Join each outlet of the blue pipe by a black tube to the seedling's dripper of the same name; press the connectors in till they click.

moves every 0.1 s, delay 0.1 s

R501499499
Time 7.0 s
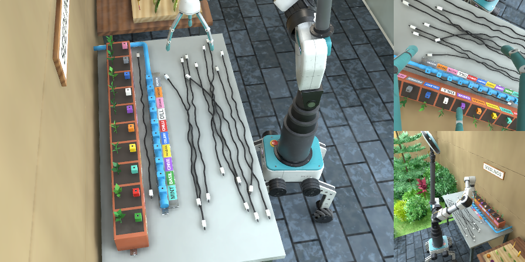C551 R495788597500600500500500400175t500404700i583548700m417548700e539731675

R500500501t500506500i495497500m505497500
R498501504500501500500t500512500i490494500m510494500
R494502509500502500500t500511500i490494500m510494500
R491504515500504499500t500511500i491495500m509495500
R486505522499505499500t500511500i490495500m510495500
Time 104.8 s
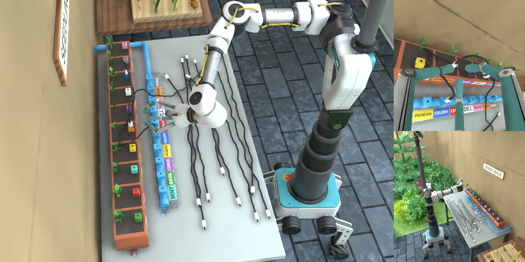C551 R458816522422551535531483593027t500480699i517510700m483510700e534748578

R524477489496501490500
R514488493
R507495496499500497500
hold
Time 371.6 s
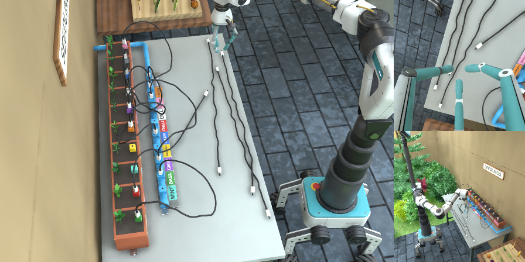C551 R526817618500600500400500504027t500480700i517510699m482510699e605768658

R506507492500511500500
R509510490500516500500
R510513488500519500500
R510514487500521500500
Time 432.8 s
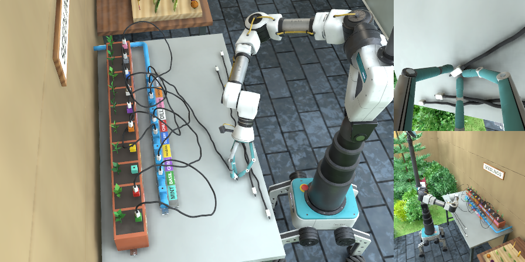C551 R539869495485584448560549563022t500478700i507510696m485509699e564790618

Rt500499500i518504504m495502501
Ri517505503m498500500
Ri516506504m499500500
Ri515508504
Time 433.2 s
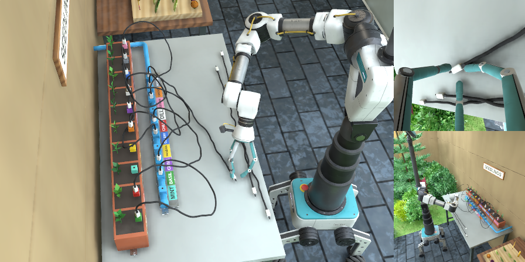C551 R539868495485584448560549563032t500475700i517508697m479512700e564790618

Ri514509504
Ri514510504
R500503500
Ri515511505
Ri515512505
R500503500
R500501499503502499500i515513505
R501497498506505497500i515513505
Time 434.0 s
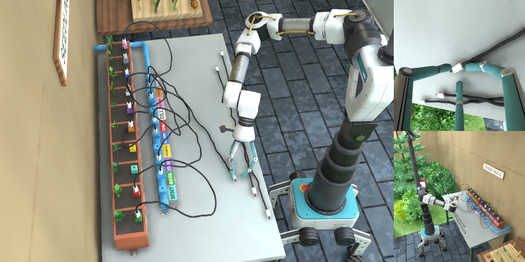C551 R539868494485584448560549563034t500476700i520509698m479512699e564790618

R503492495511510494500i515514504
R504489493515514491500
R506486490519517489500i509511502
R506485489520519488500i503506501
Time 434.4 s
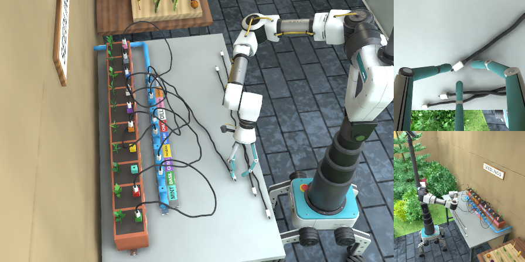C551 R540866494486590459569539562043t500476700i530517702m479512699e560786611

R506483488521519488500i492495498
R505483489521519489500t500504500i493493497m502498500
R505482490519516490500i490491497m504498500
R504481492515513492500t500503500m503498500
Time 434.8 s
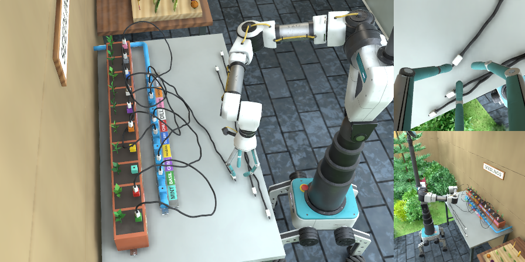C551 R542860492495599488587510548038t500478700i527517700m480511699e553779591

R503479495509508495500i495497500
R502478498505504498500i496497500
R502481499i496497500
R502487500501501500500t500504499i496497499m505497499
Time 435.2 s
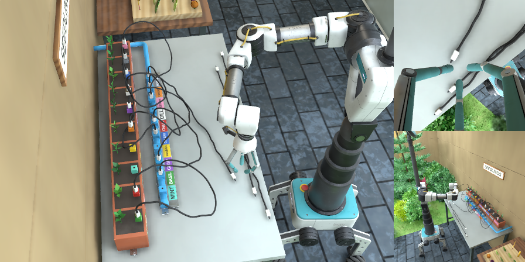C551 R543853491500600500592500540029t500480700i520511700m483510699e552774580

R501493499t500501500i498499500m500500501
Rt500499500m499501500
hold
hold
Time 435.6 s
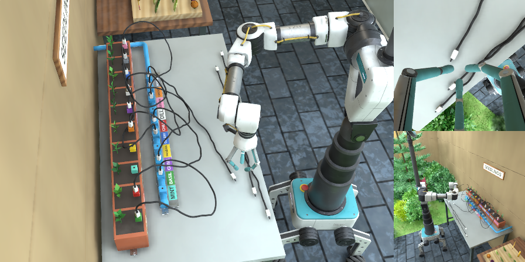C551 R543851491500600500592500540026t500480700i517510699m483510699e551772580

hold
R499505499
R496512500
R492521501
R489527502
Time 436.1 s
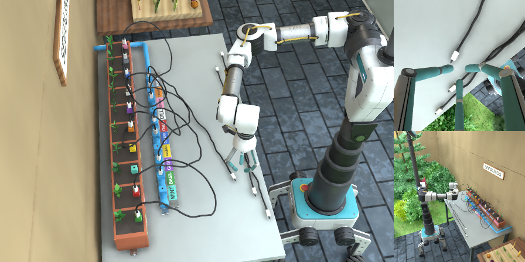C551 R542853491500600500592500540027t500480700i517510699m483510699e551773580

R488530502
R490530501
R493526500
R497522500
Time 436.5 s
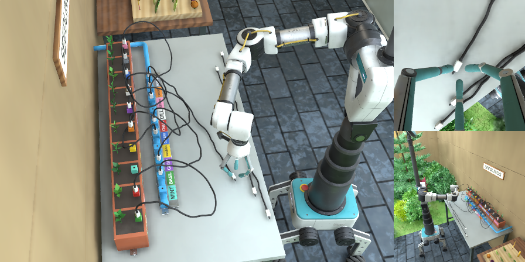C551 R538864492500600500592500540027t500480700i517510699m483510699e552778579

R500516499
R501511499
R501506499
hold
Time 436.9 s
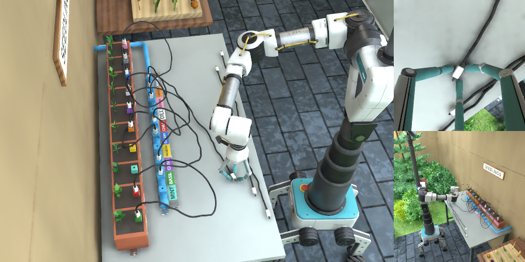C551 R537869492500600500592500540027t500480700i517510699m483510699e553782579

hold
Rt500505500i496498500m503498500
hold
Rt500505500i496498500m503498500
R501500499t500501500i496497500m503498500
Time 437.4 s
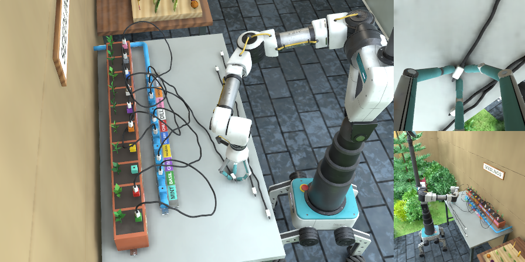C551 R537869492500600500592500540021t500484700i515509699m485509699e553782579

Ri500499500m500500501
Rt500514495i485491494m515491494
Rt500527489i470482485m530482485
Rt500531486i468480482m534478481
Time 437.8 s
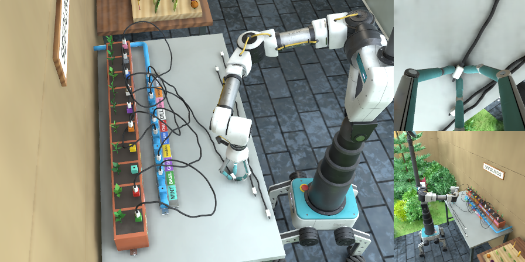C551 R537869492500600500592500540019t500484700i513508699m486508700e553782579

Rt500526489i485483491m517483490
Ri480483489m517481490
Rt500526489i479482487m518480489
Rt500525490m523482487
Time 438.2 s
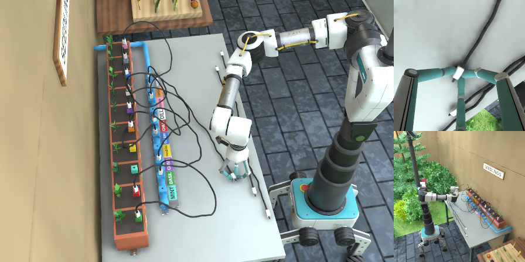C551 R537870492500600500592500540008t500487698i503508696m495507697e553782579

R500500500496499498500t500526490i479481487m525482486
R500501502490497496500t500527489i478481486m526482485
R499501504484495494500i477480486m526481485
R498501506481492493500t500528488i477480485m527480484
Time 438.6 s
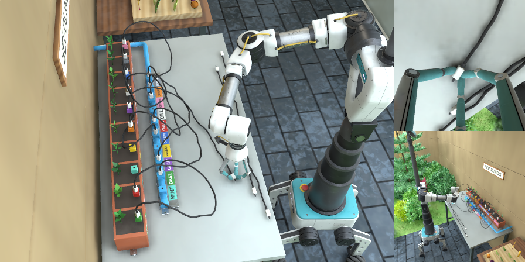C551 R537870492502600495591500541008t500487698i502508696m495507697e553783582

R498503506479488494500t500531486i473477482m530478481
R498504505478484495500t500533485i471476480m533477479
R499504504477481498500
R499505504476478500500t500532486
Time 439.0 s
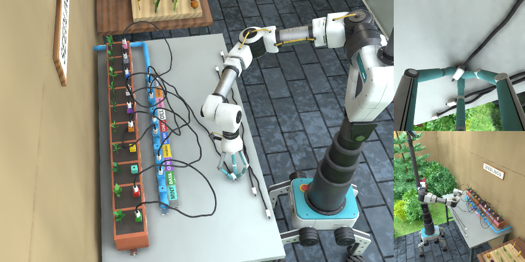C551 R537870493512595472585504552007t500487698i501508695m494507697e557791596

R499506504475475503500i472476481
R498507504473472507500
R499506503471469511500
R499507502470468515500
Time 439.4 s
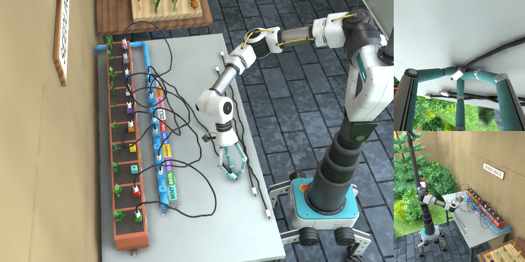C551 R537870493522584450567524570008t500487698i498508694m493507697e565801606

R500505502475473515500i476477484
R500503501484484510500i480478485m538480478
R501496499493493504500i483478486m541482478
R501485498m542483478
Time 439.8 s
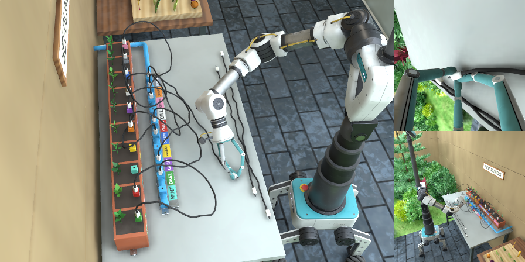C551 R537870493528571436538553576011t500487698i492507693m488504697e571811610

R501475498
R501467498i480477484
R501472499
R502483499
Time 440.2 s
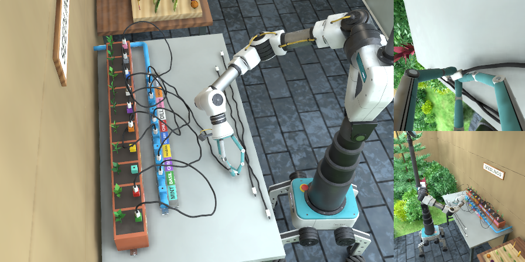C551 R537863493529570434535557575010t500488698i494507693m489505697e570808611

Rm541483478
hold
hold
Rt499531486m542484478
R501496499
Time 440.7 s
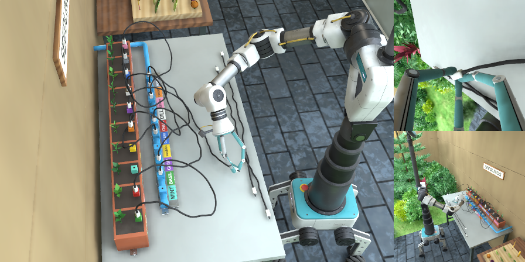C551 R537859493529569434535557575010t500488698i494507693m489505697e570807612

R501489499
R500477499
R501463499t499531486m543485477
R501452499
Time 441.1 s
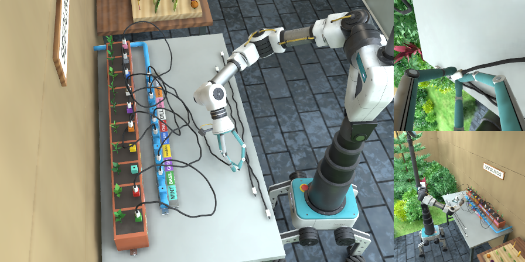C551 R537857493529569434535557575010t500488698i494508693m489505697e569805613

R501445499
R501443499
R501444499
R501452499
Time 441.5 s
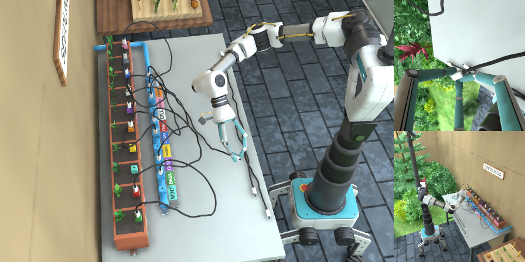C551 R537838493529570434535557575010t500488697i494508693m489506697e566798614

R501463499t499530487m543486477
R501476499
Rt499531486m538478478
Rt499531486
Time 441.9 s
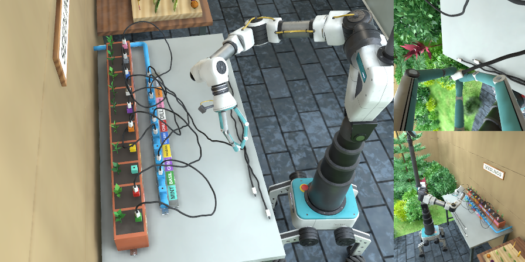C551 R537823493529570434535557575010t500488697i495508693m490506697e563791614

Rt499531486
Rt499531486m539480478
Rt499531486
Rt499531486 B499496500
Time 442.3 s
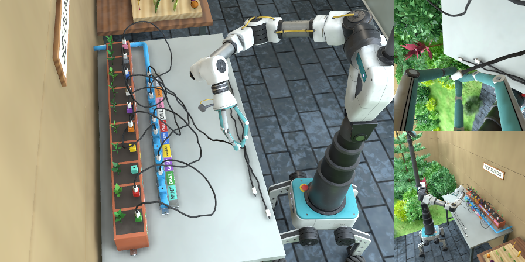C551 R537823493529569434535557575010t500488698i494508693m489505697e563791614

B497485500
B493470500
B490456500
R502498508 B488447500
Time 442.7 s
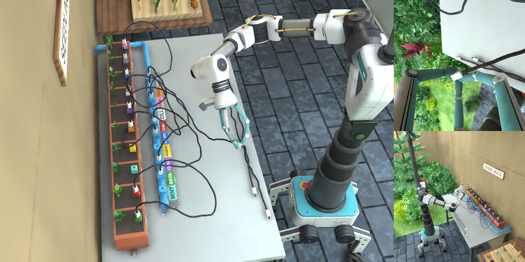C551 R538823495529570435535556575010t500488698i494508693m489505697e564791620

B487444499
B488448499
B490458499
B493472500
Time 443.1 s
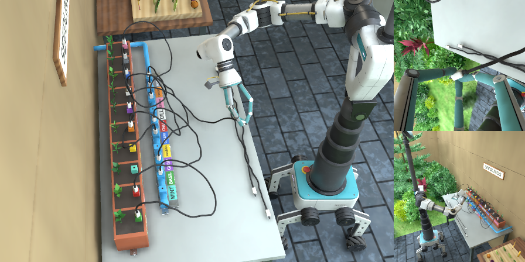C551 R544822524529569434535557574010t500488698i494508693m489505697e570791645

B496487500
hold
hold
hold
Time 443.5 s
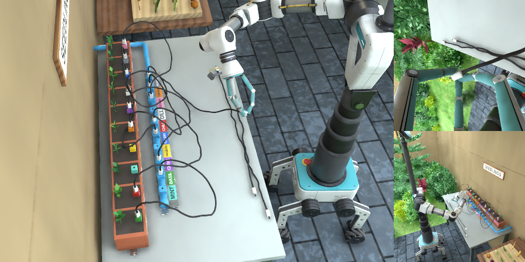C551 R546822532529569433535557574010t500488698i494508693m489505697e571791650

hold
hold
hold
hold
